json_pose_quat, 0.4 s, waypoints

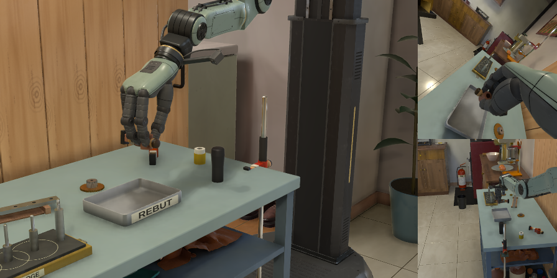R 906 179 154, 14 1 -99, 99 5 14, 15, tips 20 37 149, 31 72 150, 8 72 150, -14 52 68. Camera 1701 1033 482, -73 -63 -28, -65 76 1
{"arm": {"position": [0.906, 0.179, 0.154], "rotation": [0.047, 0.686, 0.724, 0.050], "gripper": 0.015, "thumb": [0.020, 0.037, 0.149], "index": [0.031, 0.072, 0.150], "middle": [0.008, 0.072, 0.150], "ring": [-0.014, 0.052, 0.068]}}

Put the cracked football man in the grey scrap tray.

{"arm": {"position": [0.906, 0.179, 0.081], "gripper": 0.000, "thumb": [0.019, 0.063, 0.140], "index": [0.029, 0.060, 0.145], "middle": [0.007, 0.059, 0.144], "ring": [-0.014, 0.051, 0.068]}}
